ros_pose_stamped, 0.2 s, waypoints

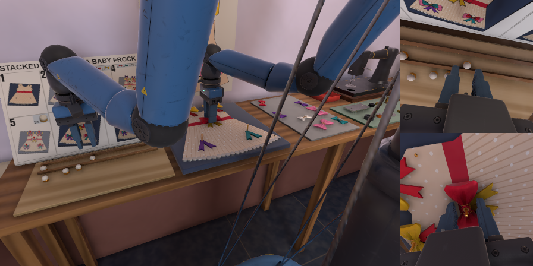R 485 11 31, 0 0 -100, -100 3 0, 33. L 423 431 61, 0 -1 -100, -4 -100 1, 24. Base. Camera -182 334 389, 80 -33 -50, -39 -92 -1
right_pose: {position: {x: 0.4851, y: 0.0113, z: 0.0314}, orientation: {x: 0.696, y: -0.718, z: -0.002, w: 0.000}}
right_gripper: {position: 0.0330}
left_pose: {position: {x: 0.4233, y: 0.4308, z: 0.0608}, orientation: {x: 1.000, y: -0.018, z: 0.000, w: 0.003}}
left_gripper: {position: 0.0237}
base: {forward: 0.0000, left: 0.0000, turn_left: 0.000}

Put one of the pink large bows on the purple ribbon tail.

right_pose: {position: {x: 0.4854, y: 0.0109, z: 0.0318}, orientation: {x: 0.696, y: -0.718, z: -0.002, w: 0.000}}
right_gripper: {position: 0.0389}
left_pose: {position: {x: 0.4234, y: 0.4306, z: 0.0609}, orientation: {x: 1.000, y: -0.018, z: 0.000, w: 0.003}}
base: {forward: 0.0001, left: -0.0001, turn_left: 0.000}
